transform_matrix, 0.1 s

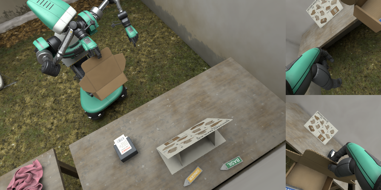R 533 10 1201, 24 -3 -97, 97 -6 24, 0, tips 17 39 124, 25 50 126, 9 51 125, -10 43 56, -22 42 50. L 418 354 997, 0 1 -100, -98 18 0, 36, tips 15 -12 124, 15 -82 126, 7 -44 74, -10 -41 66, -21 -39 60. Base. Camera 1425 -276 2049, -46 28 -84, 67 73 -13
right matrix: 0.064 0.969 0.238 0.533 0.998 -0.059 -0.025 0.010 -0.010 0.239 -0.971 1.201; gripper: 0.000; thumb: 0.017 0.039 0.124; index: 0.025 0.050 0.126; middle: 0.009 0.051 0.125; ring: -0.010 0.043 0.056; little: -0.022 0.042 0.050
left matrix: -0.178 -0.984 -0.002 0.418 -0.984 0.178 0.013 0.354 -0.013 0.004 -1.000 0.997; gripper: 0.036; thumb: 0.015 -0.012 0.124; index: 0.015 -0.082 0.126; middle: 0.007 -0.044 0.074; ring: -0.010 -0.041 0.066; little: -0.021 -0.039 0.060
base: 0.000 0.000 0.000

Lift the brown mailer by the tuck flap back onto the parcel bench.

right matrix: 0.063 0.969 0.239 0.533 0.998 -0.060 -0.022 0.010 -0.007 0.240 -0.971 1.202; thumb: 0.020 0.071 0.108; index: 0.019 0.035 0.118; middle: 0.005 0.040 0.119; little: -0.021 0.041 0.051
left matrix: -0.178 -0.984 -0.002 0.418 -0.984 0.178 0.014 0.354 -0.013 0.004 -1.000 0.998
